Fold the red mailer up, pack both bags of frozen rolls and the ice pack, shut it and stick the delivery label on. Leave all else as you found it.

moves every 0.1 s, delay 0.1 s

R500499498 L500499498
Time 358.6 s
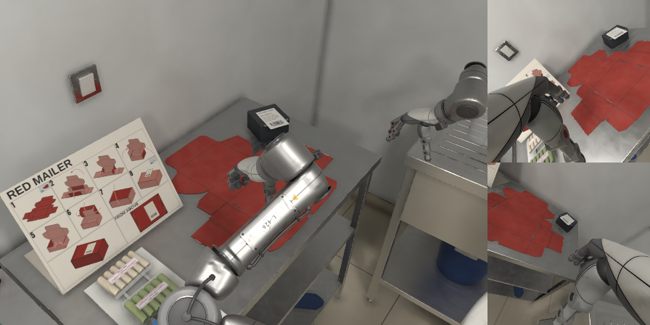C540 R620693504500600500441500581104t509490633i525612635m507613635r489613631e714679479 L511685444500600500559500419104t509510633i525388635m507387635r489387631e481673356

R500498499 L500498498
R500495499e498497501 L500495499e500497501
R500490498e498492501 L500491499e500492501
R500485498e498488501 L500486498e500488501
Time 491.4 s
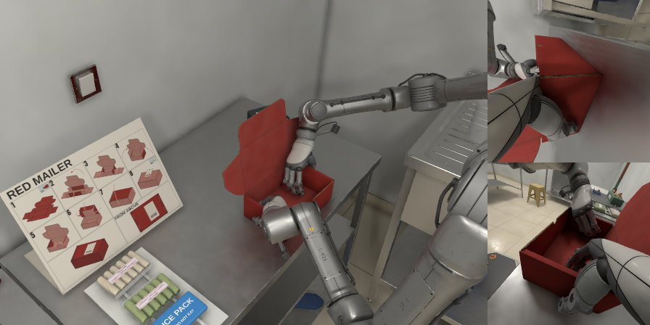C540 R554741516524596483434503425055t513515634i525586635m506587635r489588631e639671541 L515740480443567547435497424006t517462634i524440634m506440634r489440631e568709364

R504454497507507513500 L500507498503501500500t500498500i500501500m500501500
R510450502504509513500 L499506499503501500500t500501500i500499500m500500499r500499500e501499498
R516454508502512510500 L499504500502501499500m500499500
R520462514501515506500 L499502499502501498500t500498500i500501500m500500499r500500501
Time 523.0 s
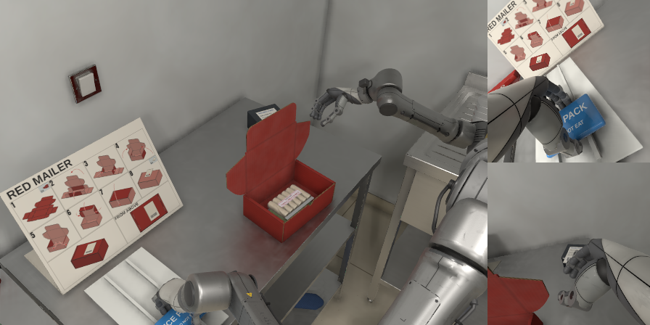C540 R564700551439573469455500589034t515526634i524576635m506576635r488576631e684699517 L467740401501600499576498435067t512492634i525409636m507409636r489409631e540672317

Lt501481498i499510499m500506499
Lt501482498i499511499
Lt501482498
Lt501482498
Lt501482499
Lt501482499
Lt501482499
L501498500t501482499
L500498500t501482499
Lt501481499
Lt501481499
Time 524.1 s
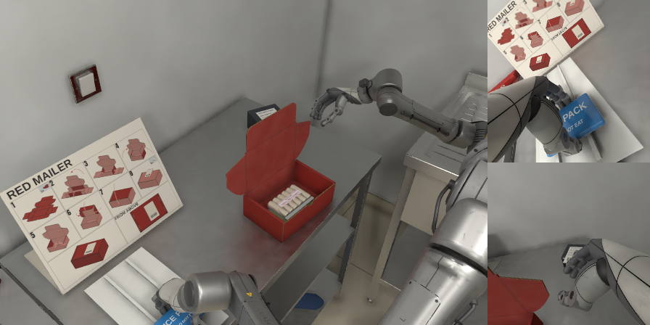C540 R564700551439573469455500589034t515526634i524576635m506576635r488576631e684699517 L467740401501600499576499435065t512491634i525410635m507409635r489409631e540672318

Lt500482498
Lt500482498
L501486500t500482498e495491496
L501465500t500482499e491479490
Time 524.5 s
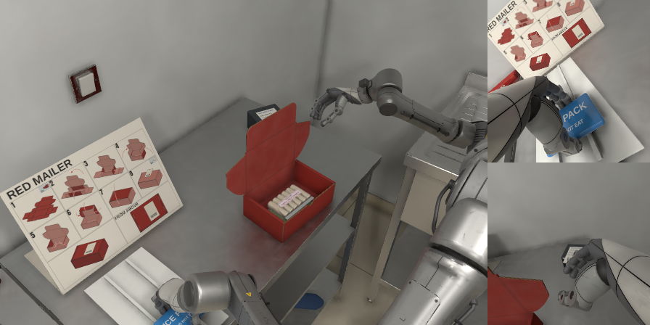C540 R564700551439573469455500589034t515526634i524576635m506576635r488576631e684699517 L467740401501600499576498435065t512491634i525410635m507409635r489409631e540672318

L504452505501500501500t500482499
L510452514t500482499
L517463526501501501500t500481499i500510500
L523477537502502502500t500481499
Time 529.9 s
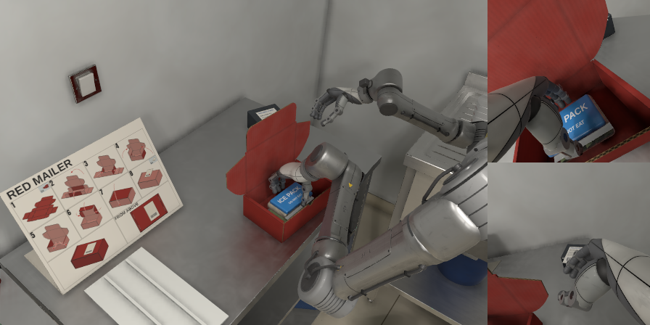C540 R564700551439573469455500589034t515526634i524576635m506576635r488576631e684699517 L540731495500600500571500430077t511496634i525403635m507402636r489402631e548699391

L490460486504501497500i500501500m500501500r500502500
L483473477507502496500t500493500i500504500m500502499r500505500e484495473
L479483471508502495500t500498500i500503500m500503500r500502500
L479489471508502494500t501496500i500505500m500505500r500504500
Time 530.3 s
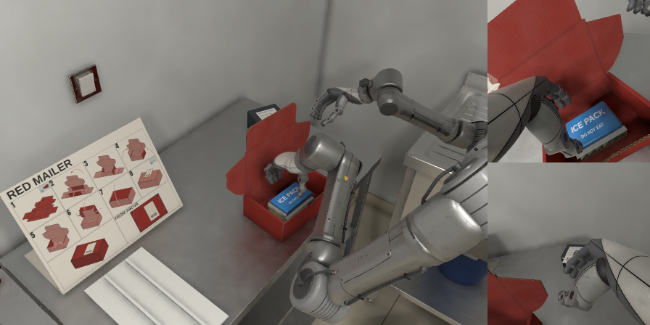C540 R564700551439573469455500589034t515526634i524576635m506576635r488576631e684699517 L535716489504600507570502428070t512491634i525406635m507404635r489406631e544697386

L479492472508502495500t501497500i500504500m500505500r500504500
L480493472508502495500t500497500i500502500m500501500r500506500
L480493472508502495500t500491500i500505500m500502500
L480493472508502495500t500498500i500503500m500503500r500502500
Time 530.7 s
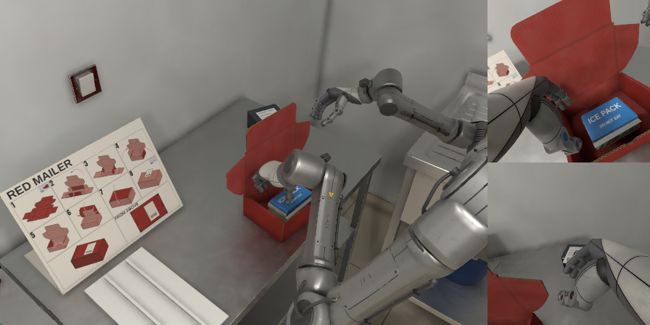C540 R564700551439573469455500589034t515526634i524576635m506576635r488576631e684699517 L526713478513597519568505427063t512488634i525410635m507409635r489411631e541696368

L480493472508502495500t501497500i500505500m500505500r500503500
L479493472508501494500t501497500i500505500m500505500r500505500
L479493472508501494500i500505500m500505500e496484462
L479493473508501495500t501496500i500504500m500505500r500505500
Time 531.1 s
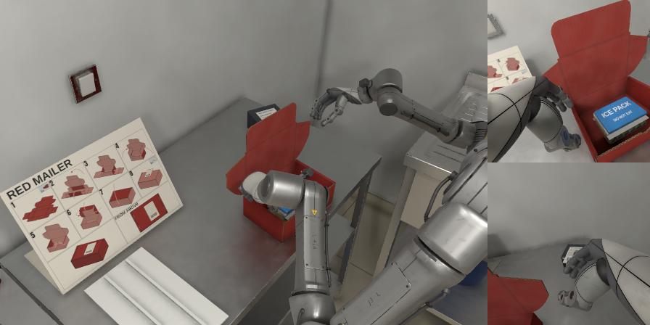C540 R564700551439573469455500589034t515526634i524576635m506576635r488576631e684699517 L519710468520594529567508426053t513483634i525415635m507414635r489415631e540692351

L478492475508500495500t501496500i500504500m500505500
L476492478509498494500t500499500i500502500m500501500r500504500
L474492487508492493500t500493499i500505499m500502499
L473492497507487492500t500498500i500503500m500503500r500502500
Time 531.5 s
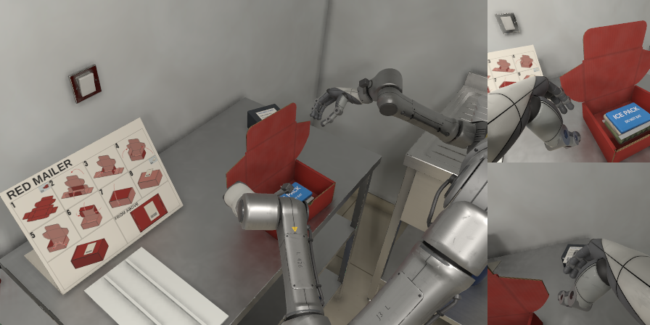C540 R564700551439573469455500589034t515526634i524576635m506576635r488576631e684699516 L507706457528586542569512428043t514479634i525421635m506419635r489421631e539685337

L475493506505485492500i500501500m500501500
L477493510504484492500t500496500i500502500m500501500r500502500
L479493511504483492500t500500501i500501500m500501500
L479493511504483493500t500499500
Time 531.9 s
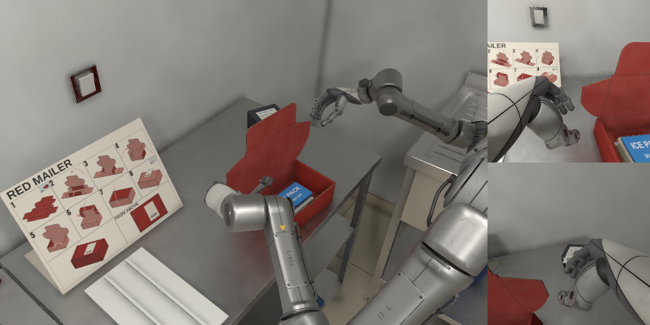C540 R564700551439573469455500589034t515526634i524576635m506576635r488576631e684699517 L496703460528579555584507446036t514475634i525424635m506421635r489423631e541689341

L479493511503483493500t500494499i500504500m500503500
L480493510503484494500t500499500i500500501
L488495507502490497500t500496500i500501500m500501500
L497498503501496499500t500502500i500498500
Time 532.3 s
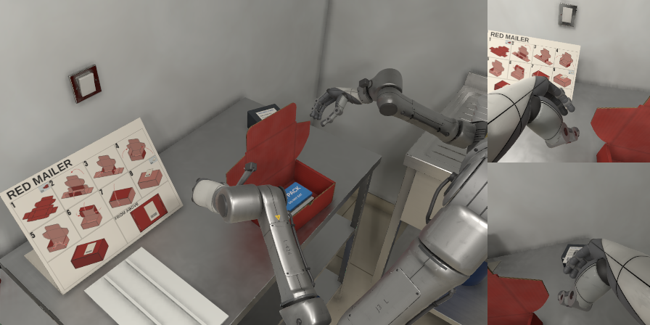C540 R564700551439573469455500589034t515526634i524576635m506576635r488576631e684699516 L487700465522573564595500467032t515472634i525425636m506424635r489423631e543695351

Lt500502500
hold
hold
hold
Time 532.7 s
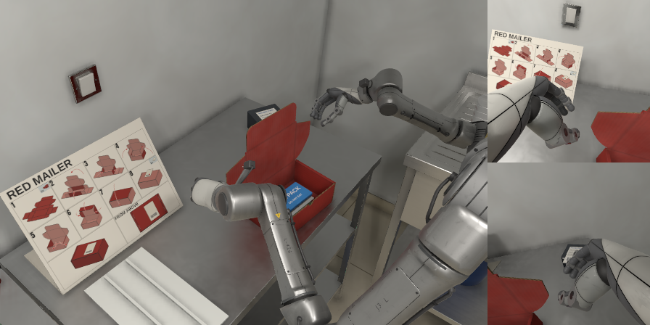C540 R564700551439573469455500589034t515526634i524576635m506576635r488576631e684699516 L486700465521573565595500469034t515474634i525424636m506424635r489423631e544696353

L501499500
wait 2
R493503489500506500500i500499500m500499500r500499500 L506502513i500501500m500501500r500501500
R485506479500512500500t500503500i500498500r500497500 L510505525t500499500i500502500r500502500
R481505476500511500500t500500501i500499500r501500500 L512506528i500501500m500499500r500503500
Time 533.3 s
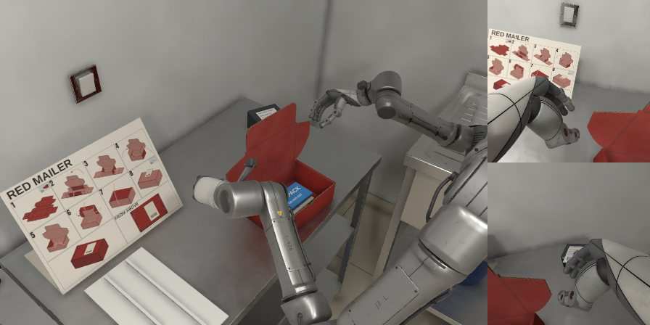C540 R563701550438573471458500591033t515526634i524576635m506576635r488576631e682700514 L487701468521573565595500469034t515474634i525424636m506424635r489424631e544696355

R481503477501507500500t500503500i500497500m500496500r500497500 L515504525t500493499i500503499m500501500r500504500
R483501480501504500500i500498500m500499500r500497500 L517501521t500499500i500502500r500501500
R487500484t501511498i500494499m500497500 L517499517t500498500i500503500m500504500r500502500
R493499490t500502500i500498500 L512499509m500504500
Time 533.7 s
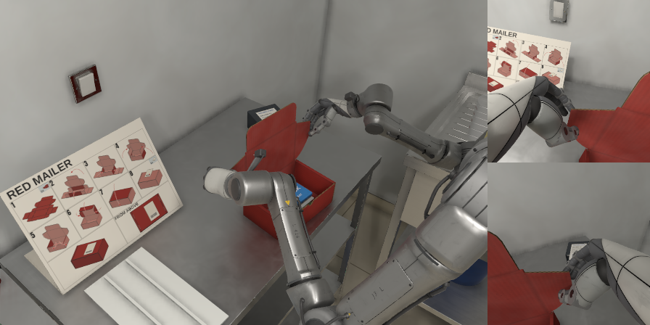C540 R554703540435573480470500595027t515529634i524572635m506573635r488572631e671707503 L494703480521573565595500469028t515471634i525427635m506425635r489427631e547700365

Rt500504499i500498500 L505499503t500493499i499503499m500501500
Rt500510497i500494499m500496499 Lt500500501i500501500m500500501
Rt500499500i500499500m500498500r500498500 L500499499t500499500m500501500r499502500
Rt500499502i500497501m500496501r500496500 Lt500493498i500505499m500504499r499505500
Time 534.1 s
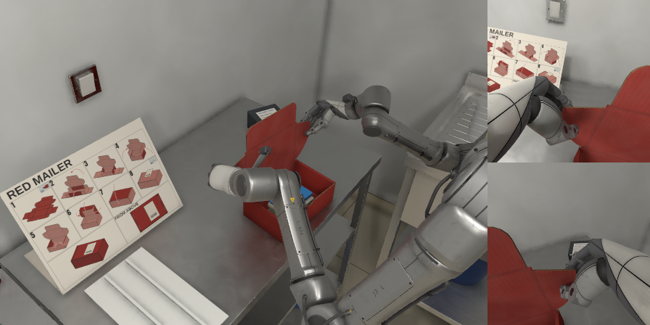C540 R552703538435573480470500595013t517539632i525566634m506569635r488572631e669707501 L496703481521573565595500469023t515468634i525430635m506427636r489429631e548700368

Rm500497501r500496500 Lt500498500i500502500m500503500r500503500
Rt500501501i500496500m500495500r500496500 Lt500498501i500503501m500504501r500505500
Rt501504500i500494500m500494500r500501500 Lt500500501i500502501m500504500r500505500
Rt501505500i500494500m500495500 Lt501497500i500505500m500506500r500505500
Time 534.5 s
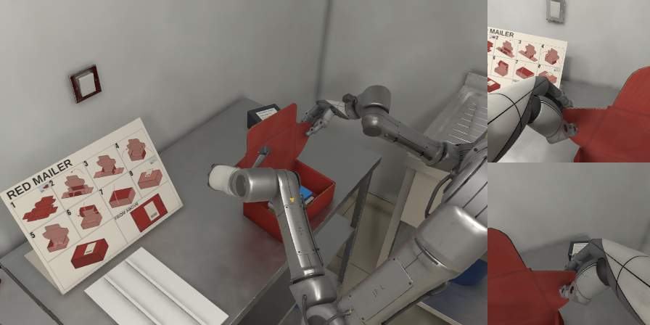C540 R552703538435573480470500595013t516536634i525565636m506566636r488568631e669707501 L496703481521573565595500469017t516465634i525433635m506431636r489433631e548700368

Ri500494500m500495500 Lt501496500i500506500m500506500r500506500
Ri500494500m500494500 Lt501496500i500506500m500505500r500506500
Rt501507497i499496498m500497498 Lt501496501i500506500m500506500r500506499
Rt501516494i499493496m500496497r500499500 Lt500501500i500506500m500506500r500506499
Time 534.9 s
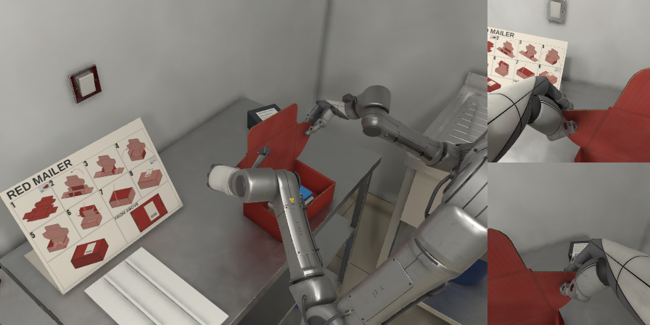C540 R552703538435573480470500595004t517539635i525557636m506560637r488569631e669707501 L495703481521573565595500469007t517461634i525439636m506438636r488439632e548700367

Rt502522491i498491495m500494496r500498499 Lt501493497i499504498m500502498
Rt502519492 Lt502484493i498506496m500502497
Rt501518493m499492496r500498500 Lt503476491i498509495m500504497r501502500
Rt501518493i498490495r500499500 Lt502479492
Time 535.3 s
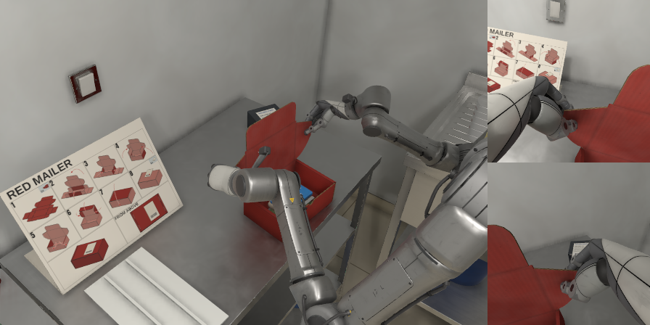C540 R552703538435573479469500595000t517543633i524556635m507561635r488568630e669707501 L496703481521573565595500469000t517459633i524445634m507440635r488442632e548700368

Rt501518493 Lt502480492m499506497r501503499
Rt501518493r500499500 Lt501481493i498511496m499508497r500505499
Rt501518493i499490496 Lt501481493
Rt501518493r500498500 Lt501480492
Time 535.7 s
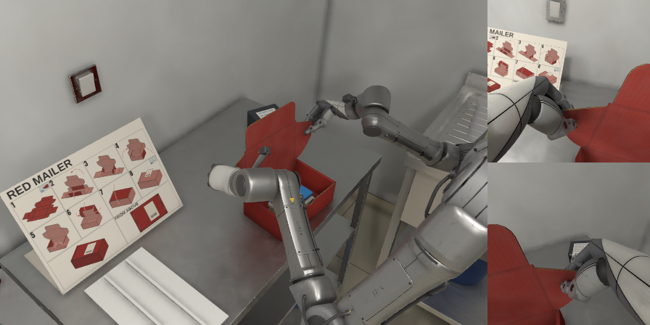C540 R552703538435573479469500595000t517543633i524556634m506560635r488567631e669707501 L496703481521573565595500469000t517458634i524445635m506441635r488443632e548700368

Rt501518493 Lt501480492m500506497
Rt500518493 Lt501479491i498510495
Rt500518493r500498499 Lt501480491
Rt500518493 Lt501480492
Rt500518493 Lt501480492
Rt500518493 Lt501480492
Rt500518493 Lt501480492i498509496
Rt500518493 Lt501480492
Rt500518493 Lt501480492
R502498498500502500500t500518493 L502499499500498500500t501480492
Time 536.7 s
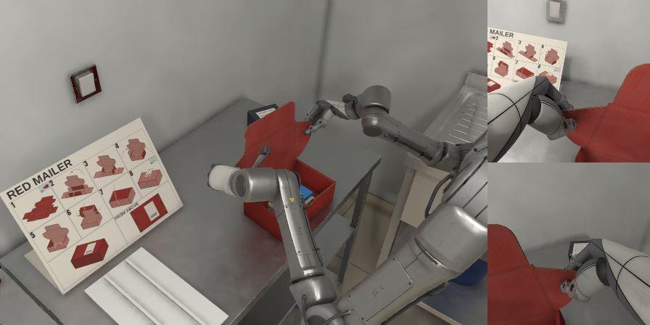C540 R552703538435573479469500595000t517543633i525556634m506560635r488566630e669707501 L496703481521573565595500469000t517458634i524445635m507441635r488443632e548700367

R504498496500506500500t500518493 L504499497500493500500t501480492
R505499495500509500500t500517493 L506499496501490499500t501480492
R505499495500510500500t500517493 L507499495501490499500t501480492r501506497
R505499494500510500500t499518493 L507499496500490500500t501480492i499509496r501507497e515508508
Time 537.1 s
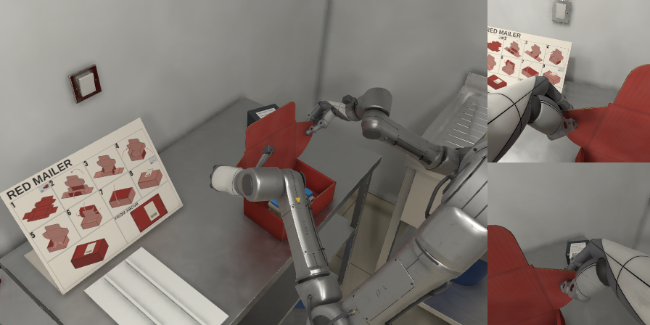C540 R553703537434573484476500597000t517543633i525556634m506560635r488566630e667709497 L496703480516573566597500477000t517458634i524445634m507441635r488443633e552703369

R504499493500510500500t499518493i498491496e493503489 L506499496500490500500t501480492
R504499493500510500500t499518493e497501498 L507499496500490500500t500480492r500506497
R504499493500510500500t499518493e499499504 L508499496500489500500t500480492i498508496
R504499492500510500500t499518493e498498506 L509499496501489499500t500480492
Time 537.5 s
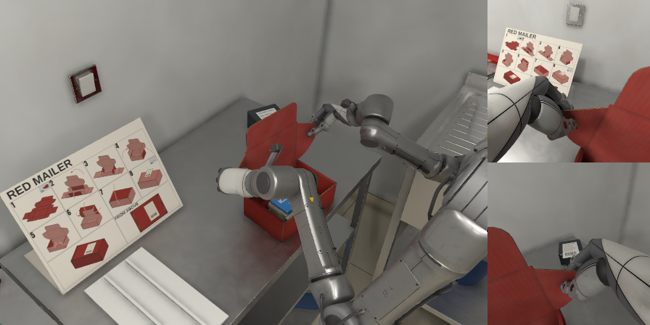C540 R555703535432573494491500600000t517542633i525555634m506560635r488567631e666710492 L499703479506573568600500491000t517458634i524445634m507441635r489443632e559706373

R504499491499510500500t499518493e495499501 L510499496501490499500t500480492e514505508
R504499489499510500500t499518493e493501496 L512499496500490500500t500480492i499508497e507502503
R503498485500510500500t499518493e493500497 L514499496500490500500t500480492r501506497e507502503
R502498481500509500500t499517493e493499500 L518500498500490499500t500480492i499509496m499507496e510503505
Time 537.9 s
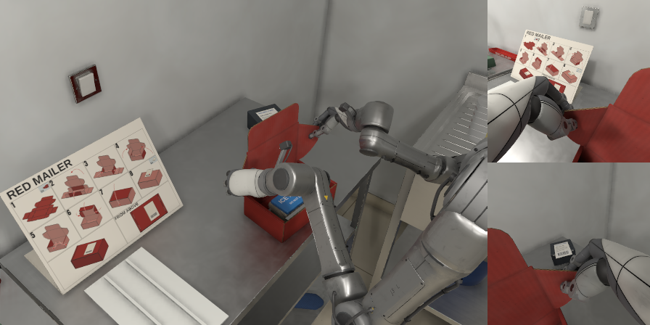C540 R556703532432573504506500600000t517543633i525555634m506560635r488567631e665710492 L502702477495573568600501507000t517458634i524445634m507441635r488443632e565709375

R500499476500507500500t499517493e491499502 L524500501501492499500t500480492r500505498e508502505
R499500478500505500500t499508497i499495498m500496499e492500500 L523499503501494500500t500490497i499505498m500503499r500502500e502501501
R499499486500503501500t500499500i500499500m500502501r500501500e495500498 L515499501502497500500t500501500i499501500m501499501r500497501e497500498
R499499491500501502500m500503501r500502500e498500499 L509498500502499500500t500502500i499501499m500498501r500495502e498499497
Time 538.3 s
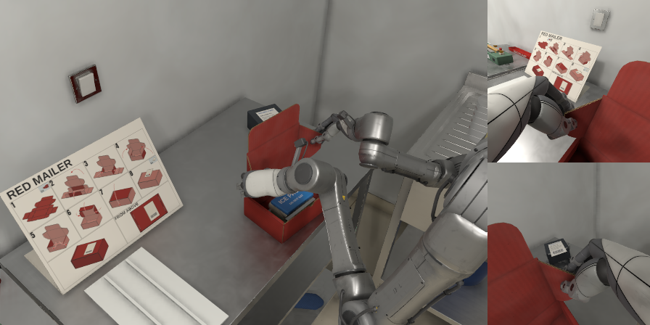C540 R557702525433573512517499599000t517543633i525558635m506558634r488565630e662710492 L509703477487573567598500518000t517457633i525443635m506443634r488447630e569710376

R500499493500501502500t500499500i500498499m500503500r500503500e501499502 L507499499502499500500m500497501r500496501e502500498
R502498493500501502500m500501500r500501500e501499503 L506499499503499500500i500503499m500499500r500499500e505501499
R502498493500501503500m500501500r500501500e501500500 L507498499503499500500r500499500e506502500
R501498493500501502500t500497500i499499498m500503500r500503500e499501499 L508498500502499500500t499503500i499500499m500496500r500496500e503501500
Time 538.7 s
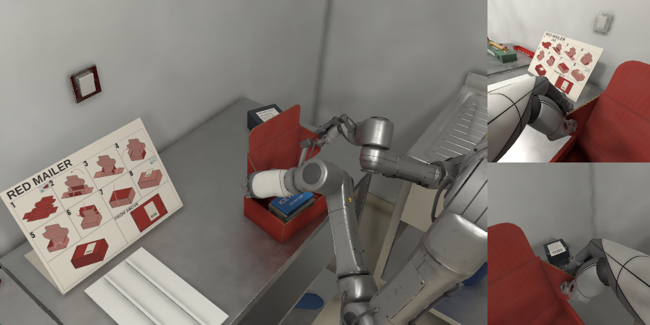C540 R557702522431571515521500598003t517542633i526560636m506561635r488567630e663710492 L512702477484571569598500522003t517459634i525440635m507440636r489442632e570710374

R499499491t499493500i499506498m500507500r500507501e497499503 L509499501t499508500i500493499m500492500r500490500e497499499
R497499490t499496500i499503498m500503500r500503501e496499504 L509499502t499504500i499497499m500496500r500495500e496499499
R497499490t499494501i499504499m500504501r500505501 L509499502t499505500i500495499m500496500r500494500
R498499490t499495501i499502500m500503501r500504500 L510499502i499497499r500496500
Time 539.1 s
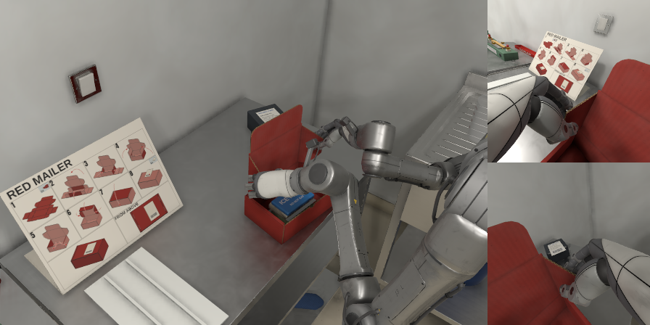C540 R557702519430569516522500597014t516536633i525568635m506566635r488573631e662710492 L515702477483569570597500524015t516465634i525433635m507434635r489435632e570710374

R499500489t499492500i499505499m500507500r500508500 L511499502t499506501i500494499m500494500r500493500
R499500491t499494500i499504499 L509499501t499506501i500494499m500494500r500493500
Rr500502500
Ri499499500m501501500 Lr500498500
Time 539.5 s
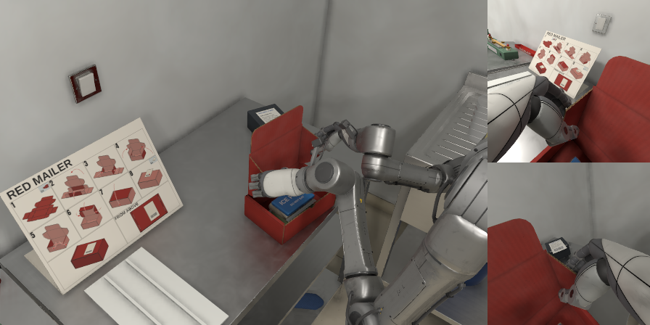C540 R556702516430569516522500597027t515530634i524575635m506572635r488579631e661710490 L519702478483569570597500523026t515469634i524425635m507429635r488429632e572711375

R500499499i500497500r500498500 Li500502500
Rr500497500 Li500503500
R501499497t500498500i501497500m500502500r500499500 L502498500t500502499i500502500m499498499r500498500
R499499492r500499500 L506498502500501501500i500502500e494498500
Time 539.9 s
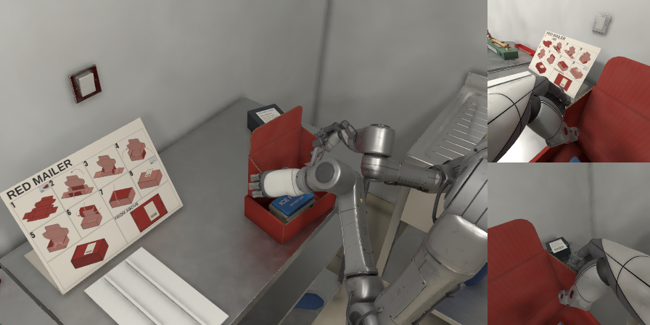C540 R556702515430570516522500598032t515527634i524578635m507574635r488578631e661710490 L519702478484569570597500523032t515473635i525422635m507426636r488426632e572711375

R497498488500501500500t499497500i501499500m500504500r500501500 L510499503t500503500m500497500r500497500e492498499
R496498486500502500500i500498500m500502500 L511499504500502500500i500501500e495499501
R496499486i500497500 L510499504e495499501
Ri500495500 Lt500501500i500502500m500499500e480493495
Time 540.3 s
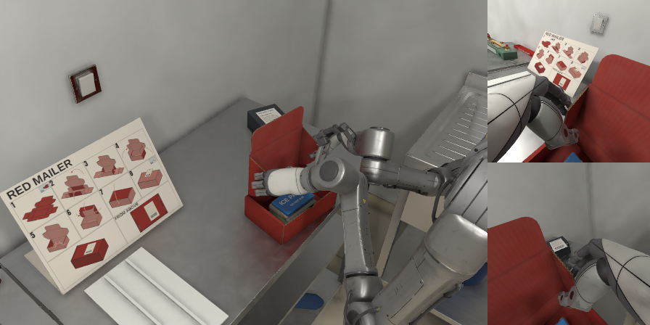C540 R555702512430570517523500597037t514525634i525580636m507578635r488578631e658711487 L522702479484569570597500522037t514475634i525421635m506423635r488423632e571710375

L503499500500501500500i501504500e462487490
R501500498i500494499 Le454483489
Li500505500e454480492
Rt500499500m500501500 L501499500t500501500i500503499m500499500r500498500e456477494
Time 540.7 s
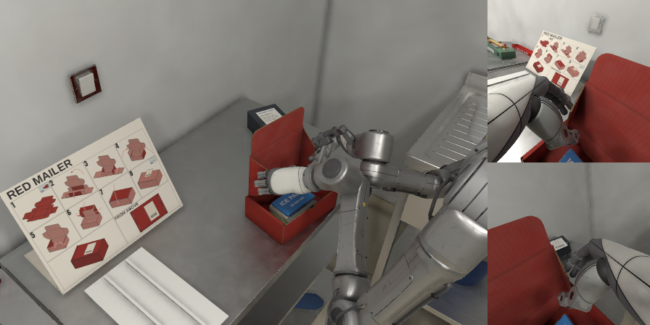C540 R554702509430570517524500597038t514524634i525579636m507578635r488579631e657711486 L524702480485569571598500521039t514476634i525421636m507422635r488422632e558706371

R499499495500501500500t500498500i500497499m500502500r500502500 L505499501t500502500i500502499m500498500e468482499
R499499491 L507499502500502500500i500501499e482489501
R508500504500501500500i500498499 L494499494e486491491
R520500522500500500500t500499500e521499515 L476499483e485487476
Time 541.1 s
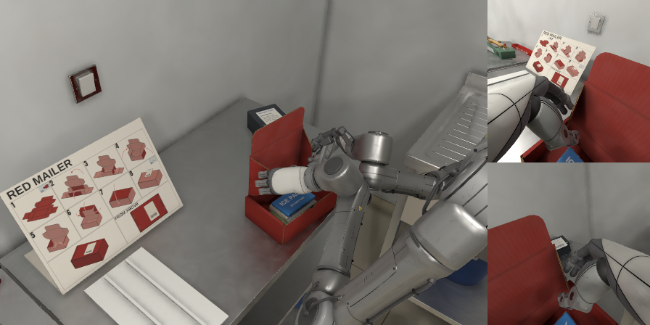C540 R553702508431570518525500597040t514523634i525579635m507580636r488580631e656711484 L525702481485569571598500520041t514478634i525420635m507421635r488420632e545699370

R522500528500494500500e531497525 L471499481500506500500e481482466
R516498525500487501500e535494530 L476498487500513500500
R511498516500483501500i500502501e534492530 L485498491500517500500i500499501
R509498508500482501500i500503501e532490529 L492498493501518500500i500498501r500499500
